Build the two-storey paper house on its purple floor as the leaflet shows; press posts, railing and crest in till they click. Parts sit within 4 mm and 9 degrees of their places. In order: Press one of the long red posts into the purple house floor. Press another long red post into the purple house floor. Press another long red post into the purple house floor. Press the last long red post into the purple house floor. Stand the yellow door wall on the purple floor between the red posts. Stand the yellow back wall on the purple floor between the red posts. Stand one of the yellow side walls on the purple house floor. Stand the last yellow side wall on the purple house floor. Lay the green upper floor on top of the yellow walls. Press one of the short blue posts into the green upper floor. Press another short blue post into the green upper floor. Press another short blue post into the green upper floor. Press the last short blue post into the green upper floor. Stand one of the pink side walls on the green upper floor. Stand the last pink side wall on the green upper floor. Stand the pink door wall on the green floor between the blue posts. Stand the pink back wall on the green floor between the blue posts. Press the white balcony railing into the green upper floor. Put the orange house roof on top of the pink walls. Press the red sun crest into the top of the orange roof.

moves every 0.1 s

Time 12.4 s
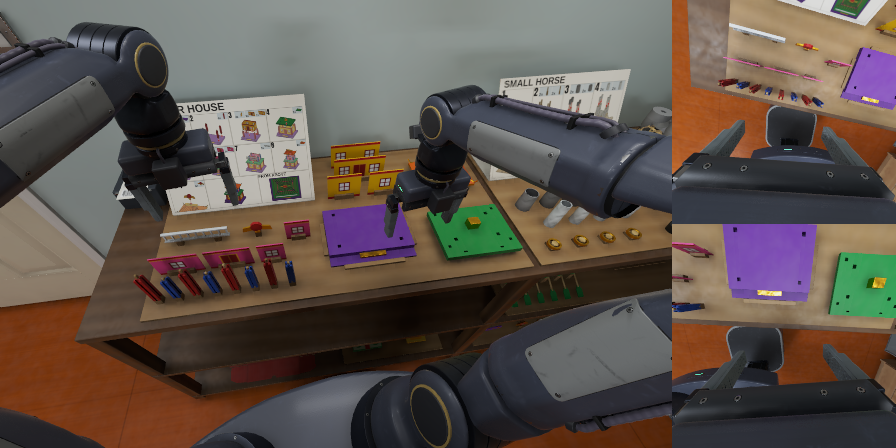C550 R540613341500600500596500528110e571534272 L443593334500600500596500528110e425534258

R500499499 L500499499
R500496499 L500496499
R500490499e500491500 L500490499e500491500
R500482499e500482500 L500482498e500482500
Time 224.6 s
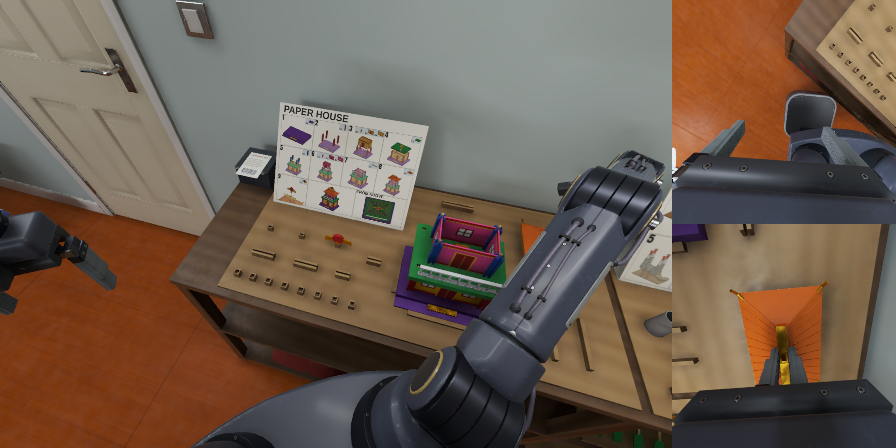C550 R653660367499600500529501596012e595577321 L409593295500600500596500529110e418536217

R496460498
R492452498
R487449498
R481447498
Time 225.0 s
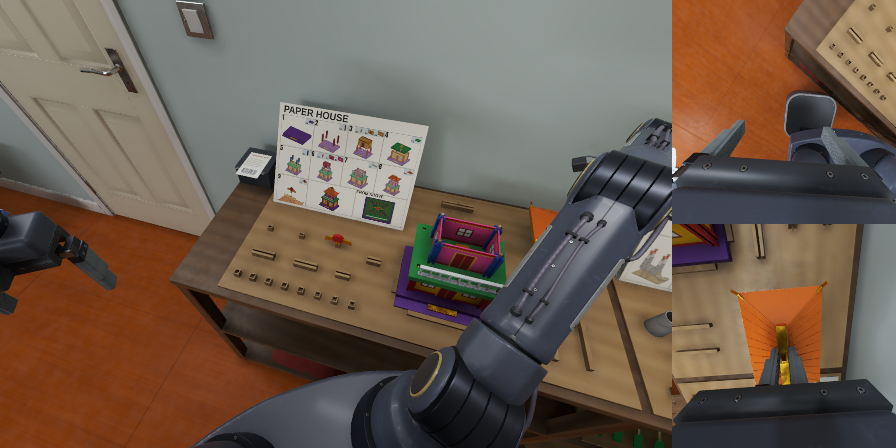C550 R649640367500600500529500596012e592568317 L409593295500600500596500529110e418536218

R475450496500500500500
R469453496
R464456495
R460461495
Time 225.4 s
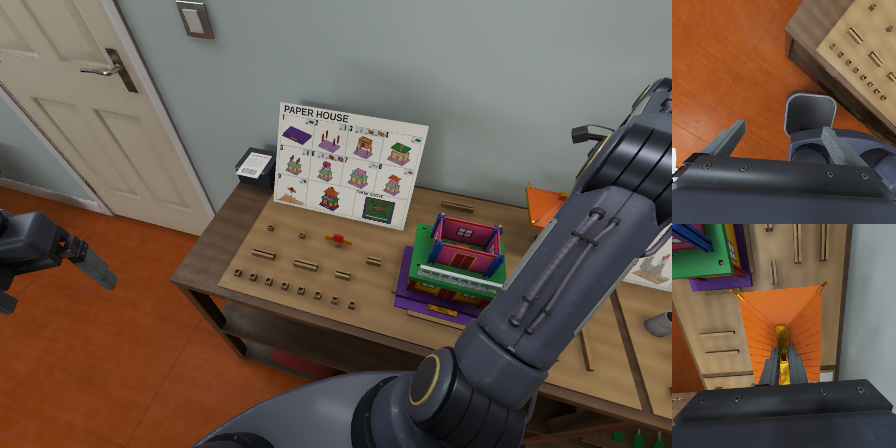C550 R638623366500600500529500596012e583555311 L409593295500600500596500529110e418536218

R457465495
R452469495
R450474494
R449479494
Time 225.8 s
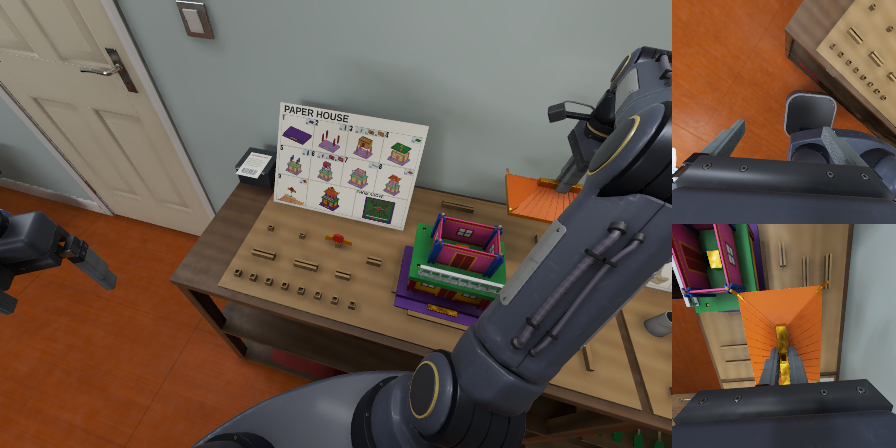C550 R619611365500600500529500596012e574543301 L409593295500600500596500529110e418536218

R448483494
R446488494
R445492494
R448497495
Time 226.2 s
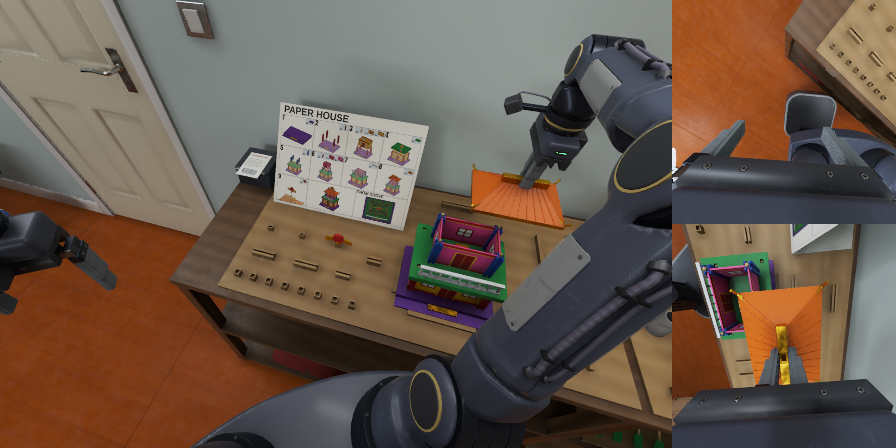C550 R594606362500600500529500596012e569537290 L409593295500600500596500529110e418536218

R456503495
R467508496
R479510497
R490508498
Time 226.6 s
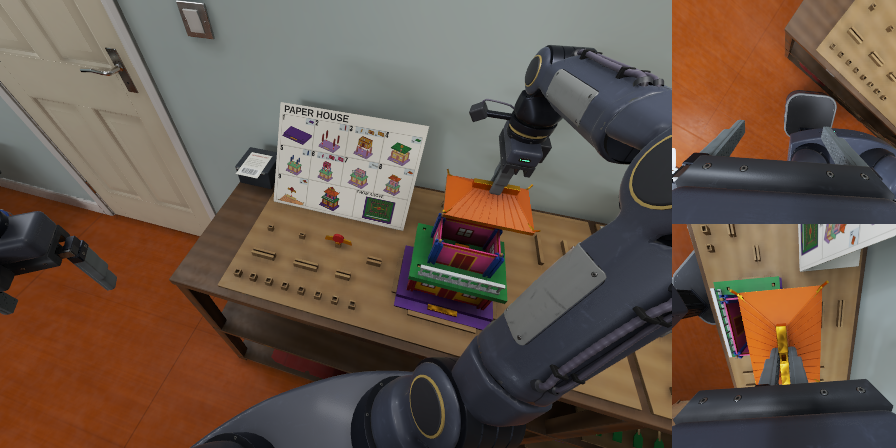C550 R582609361500600500529500596012e569535286 L409593295500600500596500529110e418536218

hold
R500500499
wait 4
R501500499
hold
hold
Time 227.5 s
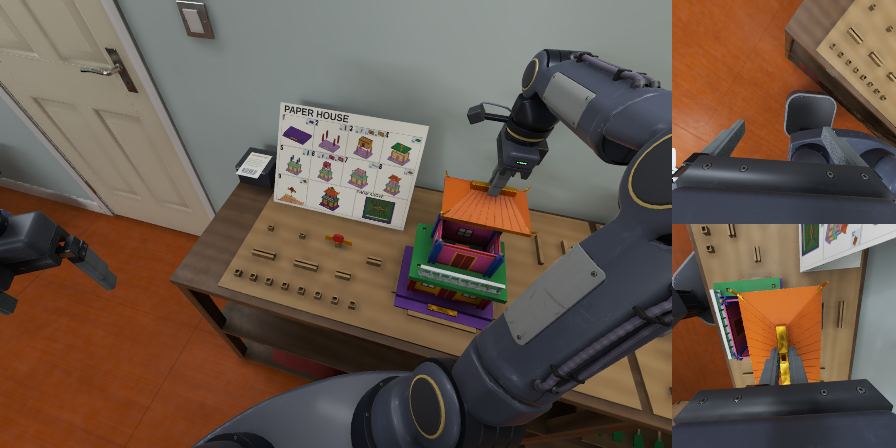C550 R582610361500600500529500596012e568535286 L409593295500600500596500529110e418536218

R499499498
R496499493
R492499487
R487499478
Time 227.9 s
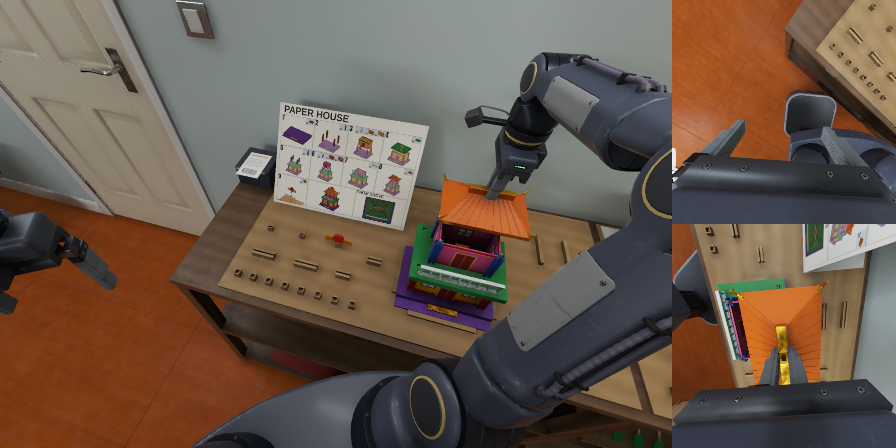C550 R579610358500600500529500596012e569535283 L409593295500600500596500529110e418536218

R484499473
R484499473
R487501477
R490502483
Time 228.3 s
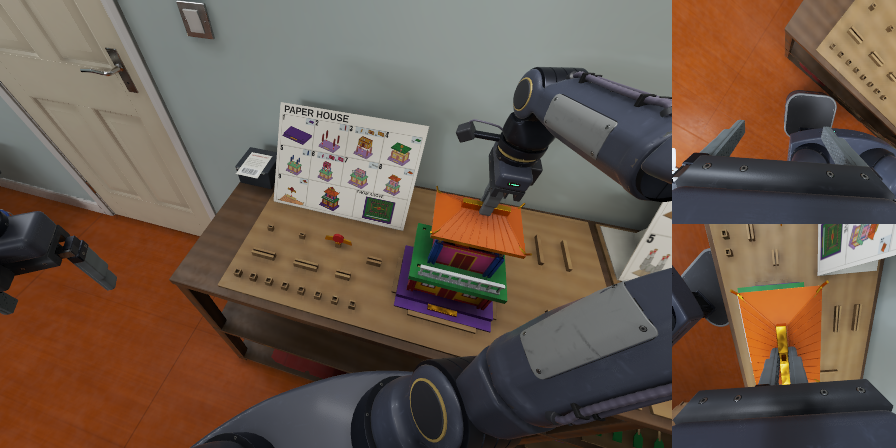C550 R573610348500600500529500596012e570534273 L409593295500600500596500529110e418536218

R494504490
R497506495
R499508498
R500508499
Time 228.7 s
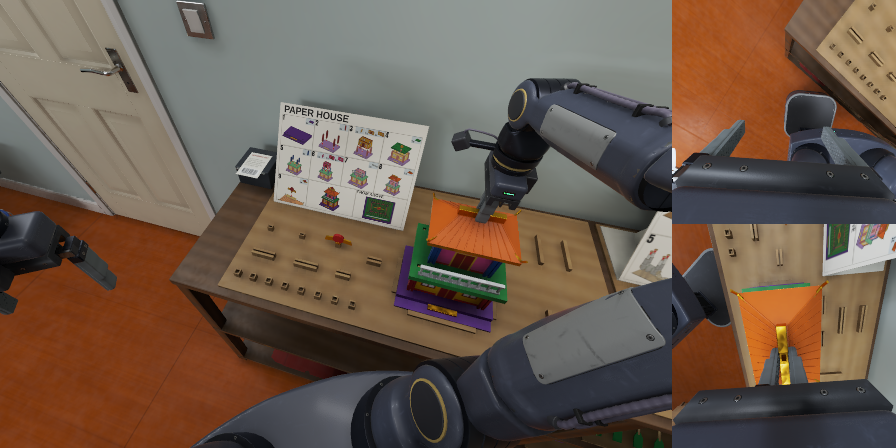C550 R572613346500600500529500596012e571534271 L409593295500600500596500529110e418536218

R500508499
R500507499
R500506499
hold
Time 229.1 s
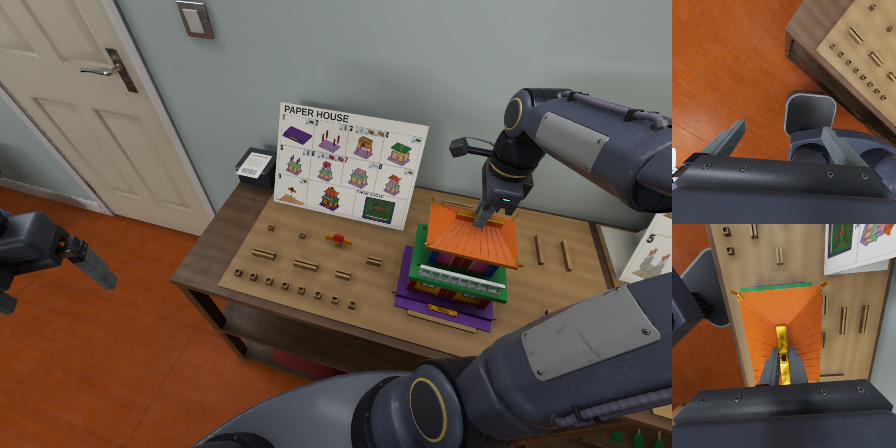C550 R572616346500600500529500596012e570534272 L409593295500600500596500529110e418536218

hold
R500500500500500500516
hold
hold
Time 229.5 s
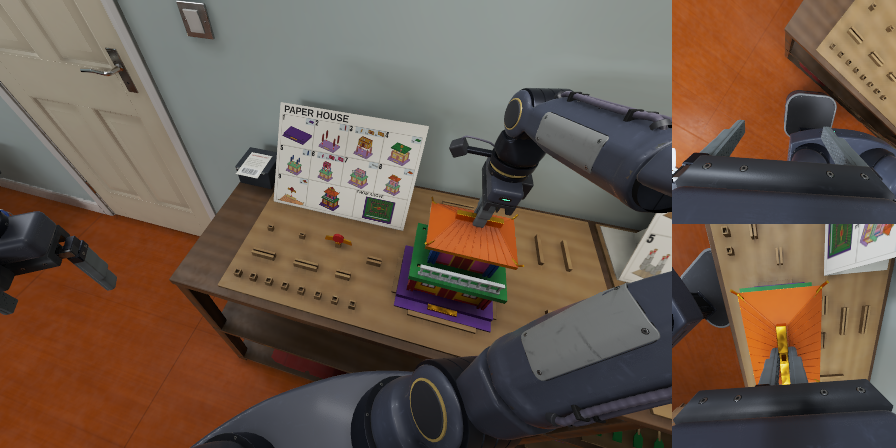C550 R572616346499600500529500596018e570534272 L409593295500600500596500529110e418536218

hold
hold
hold
R500499499
R500493499
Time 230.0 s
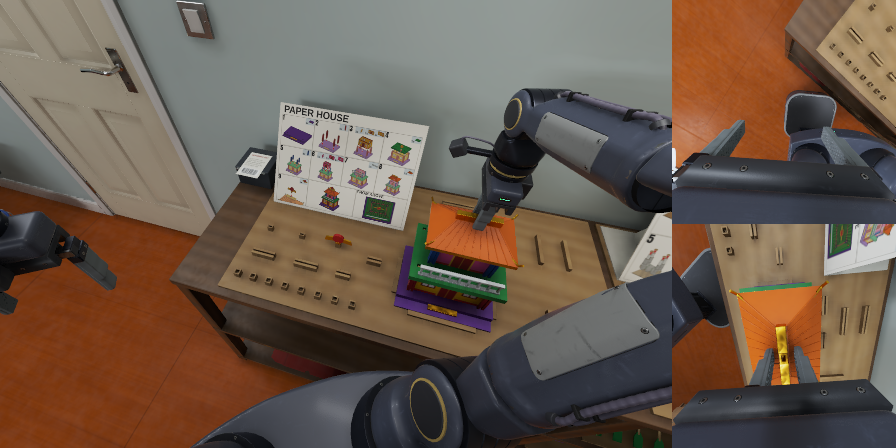C550 R572616346499600500529500596028e570534272 L409593295500600500596500529110e418536218

R500483499
R500471499
R498463500
R483472506
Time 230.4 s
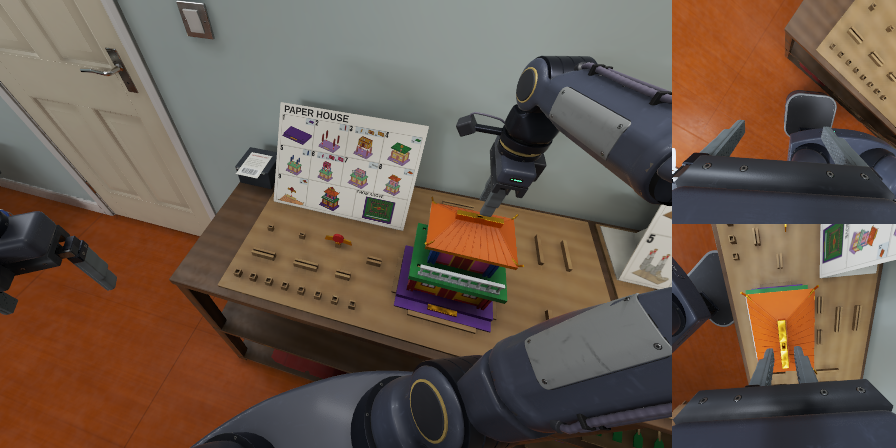C550 R571604347500600500529500596028e571534269 L409593295500600500596500529110e418536218

R465490513
R455508517
R454517518
R454522517
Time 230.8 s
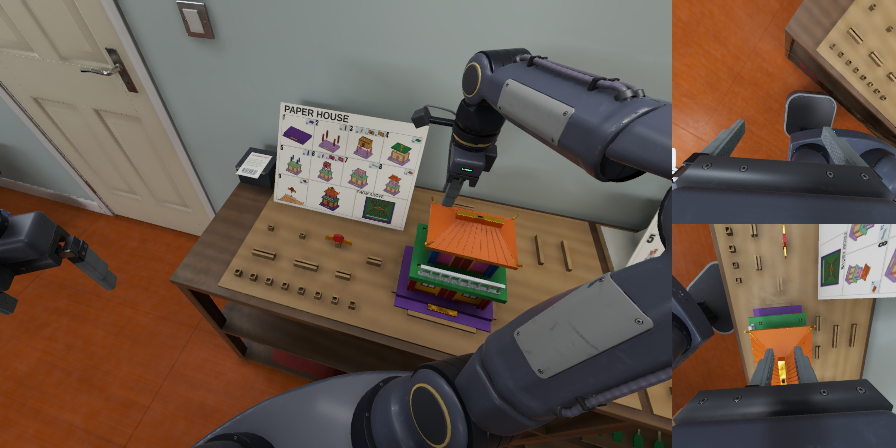C550 R553607354500600500529500596028e569534277 L409593295500600500596500529110e418536218

R457524516
R458526515
R459527515
R460528515e479504531
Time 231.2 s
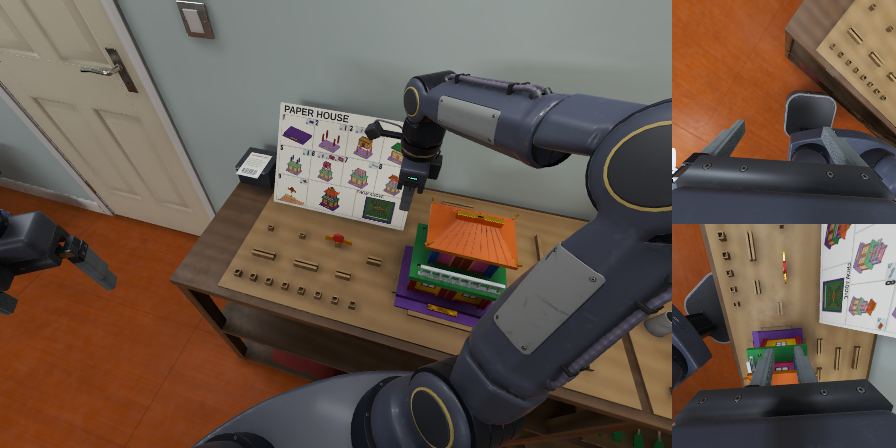C550 R536619361500600499529501596028e564535290 L409593295500600500596500529110e418536218

R460530515
R461531514
R463532514501500500500
R464535514
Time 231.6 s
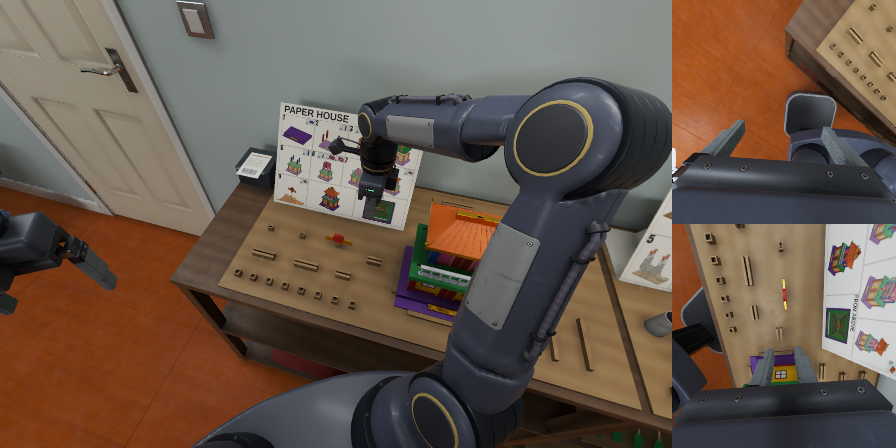C550 R519632367500600500529500596028e554538304 L409593295500600500596500529110e418536218

R466536513
R468538512
R471540511
R477540508
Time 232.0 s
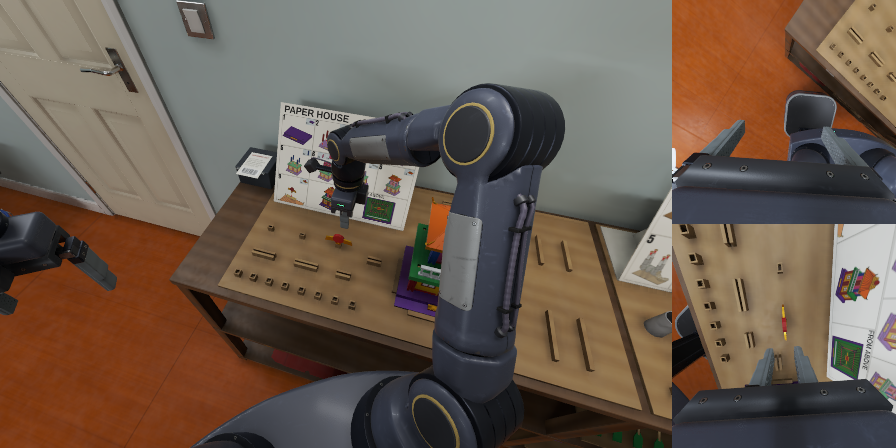C550 R508647372500600500529500596028e543546317 L409593295500600500596500529110e419536217

R484537506
R491529503
R496520501
R499510499
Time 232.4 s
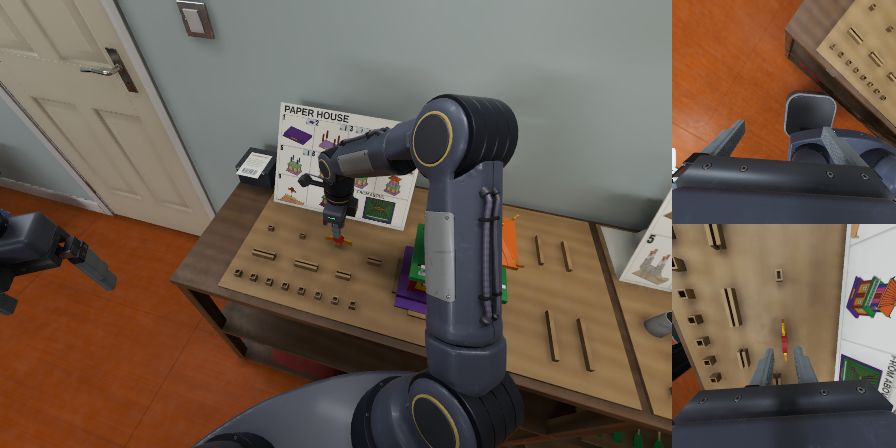C550 R503660374500600500529500596028e537552324 L409593295500600500596500529110e419536217

hold
hold
hold
R501506500
R501513501
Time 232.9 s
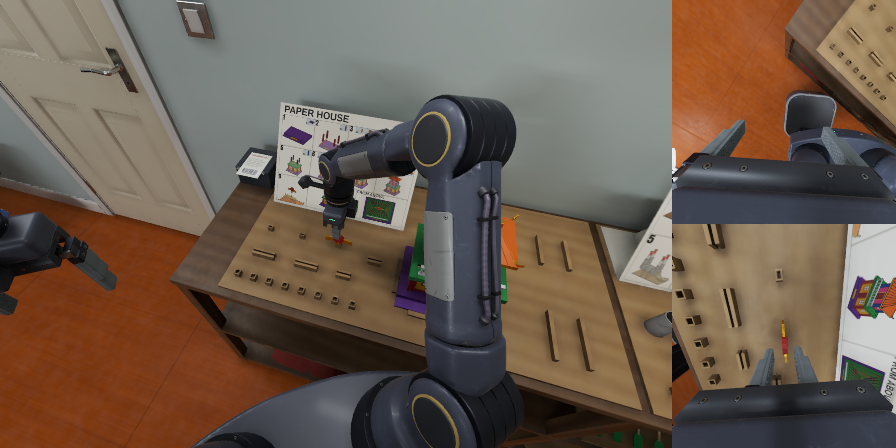C550 R502662374500600500529500596028e537553325 L409593295500600500596500529110e419536217

R501519500
R501521500
R501519499
R501514499
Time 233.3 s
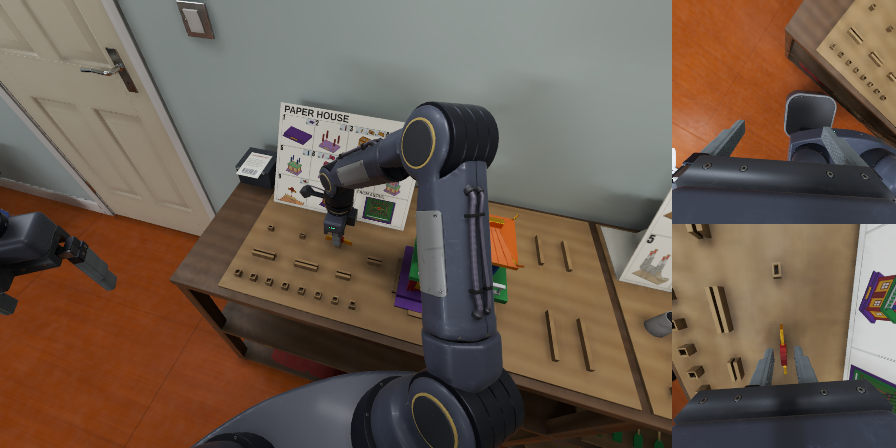C550 R503670374500600500529500596028e535557328 L409593295500600500596500529110e419536217

hold
R501501499
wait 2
R500499500500500500472
hold
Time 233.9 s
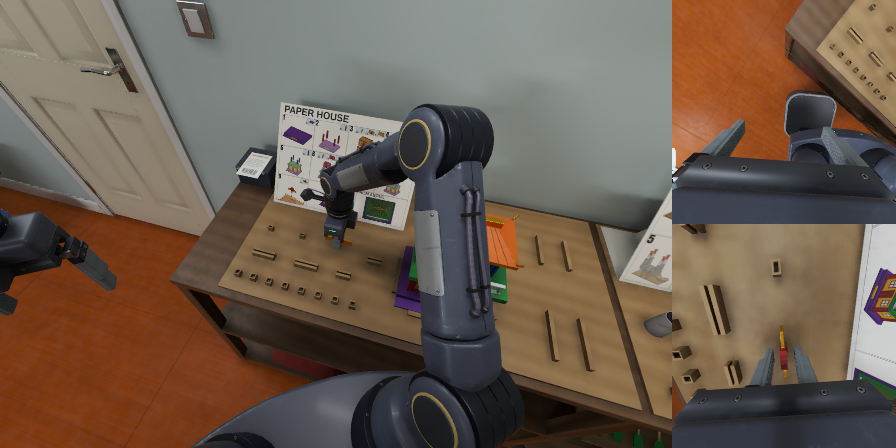C550 R503672374500600500529500596028e535557329 L409593295500600500596500529110e419536217

hold
R501500499
hold
hold
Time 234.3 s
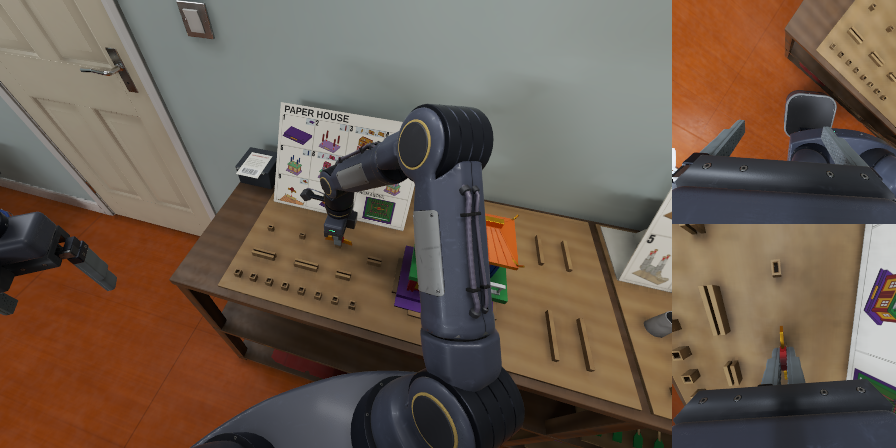C550 R503672374500600500529500596007e535558329 L409593295500600500596500529110e419536217

hold
hold
R500494499
R500486499
R501474499
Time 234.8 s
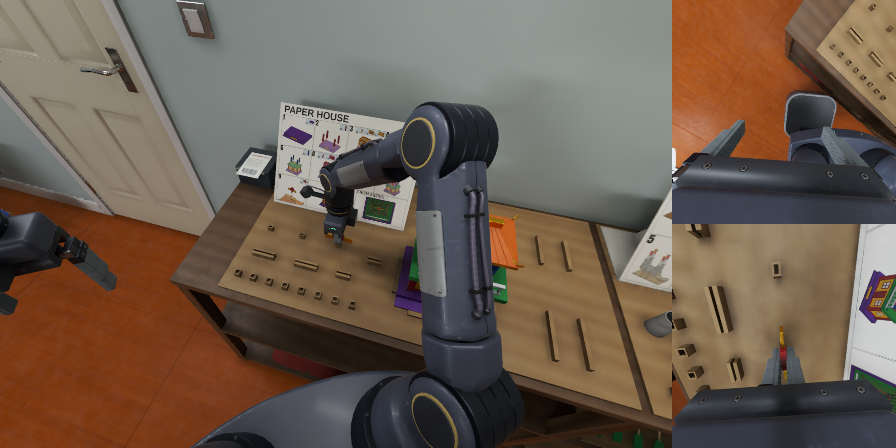C550 R503670374500600500529500596007e535556328 L409593295500600500596500529110e419536217

R502462499
R504453498
R507448497
R512448495
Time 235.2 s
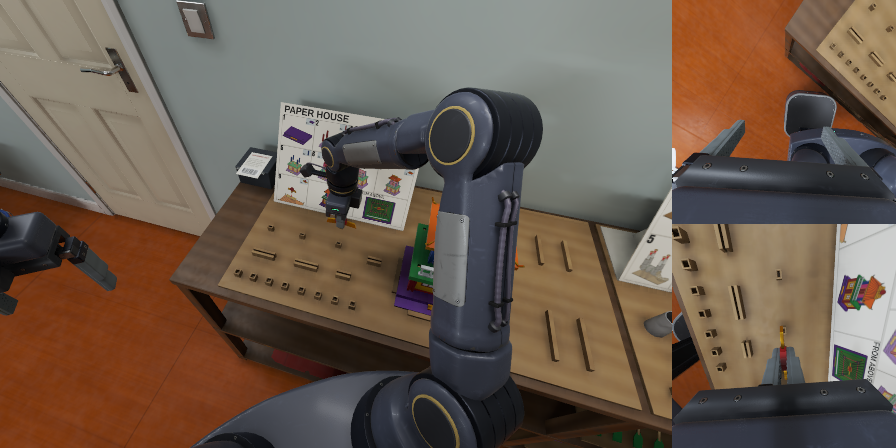C550 R505649373500600500529500596007e540548320 L409593295500600500596500529110e419536217

R517447493
R522450490
R526454489
R531456487
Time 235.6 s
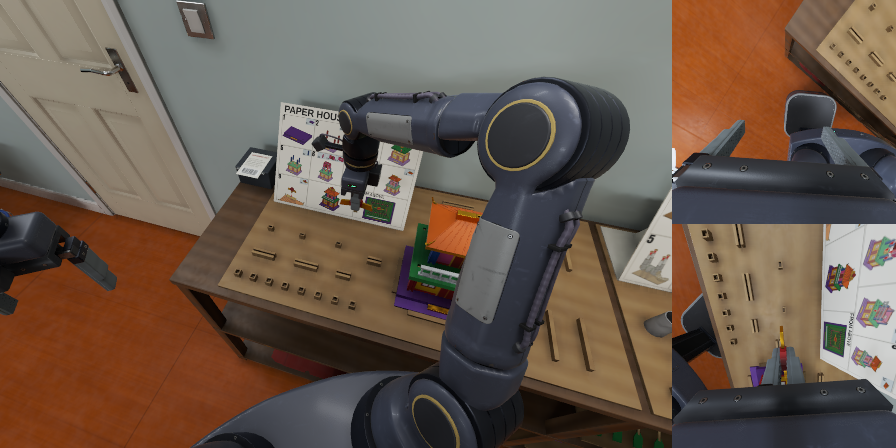C550 R514629370500600500529500596007e549540308 L409593295500600500596500529110e419536217

R535458486
R538463484
R541466483
R544468482
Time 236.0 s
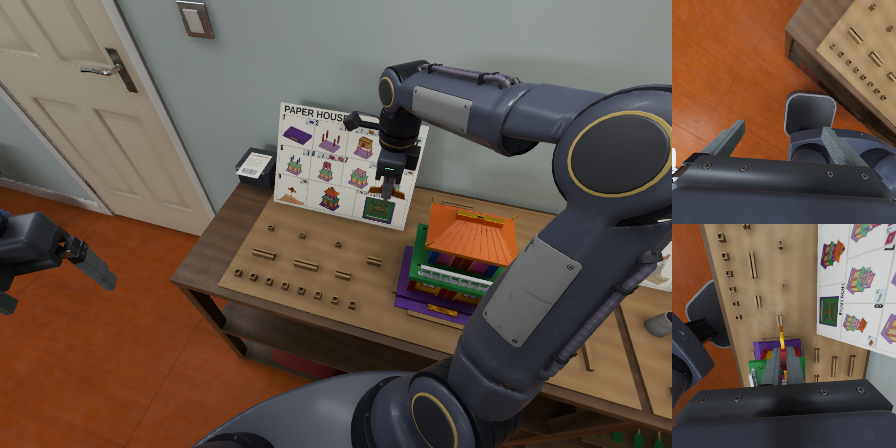C550 R530613363500600500529500596007e560536295 L409593295500600500596500529110e419536218

R545471482
R545476481
R547479480
R548483480
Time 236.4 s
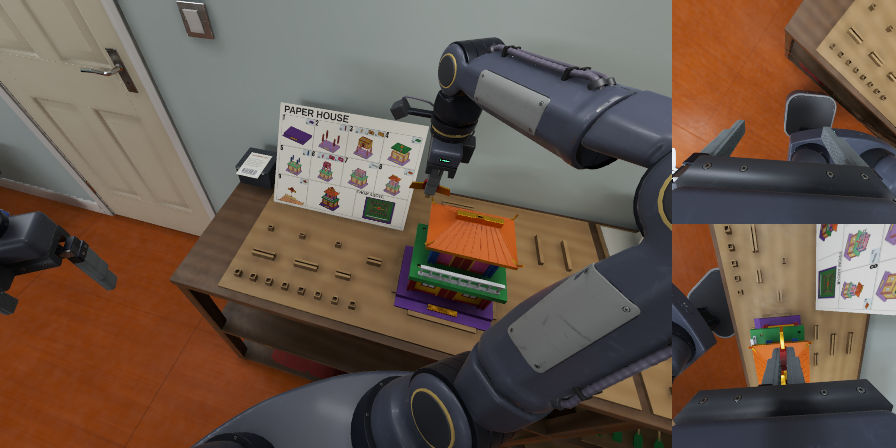C550 R549603355500600500529500596007e567534281 L409593295500600500596500529110e418536218

R549486480
R548491480
R543497482
R533503486
